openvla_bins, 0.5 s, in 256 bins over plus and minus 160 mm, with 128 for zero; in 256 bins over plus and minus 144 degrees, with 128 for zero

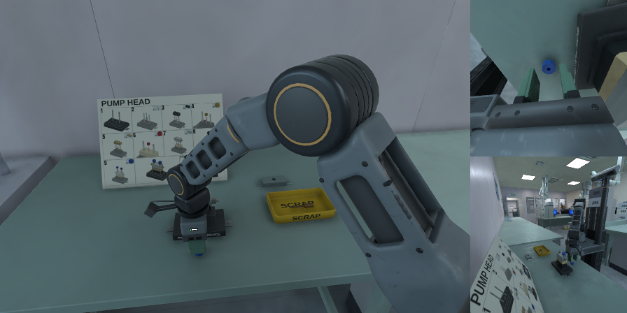R -91 206 657, 2 87 50, -10 -49 86, 37. Base. Camera 544, -2 -87 -49

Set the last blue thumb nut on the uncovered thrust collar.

129 144 138 128 128 128 101 128 128 128
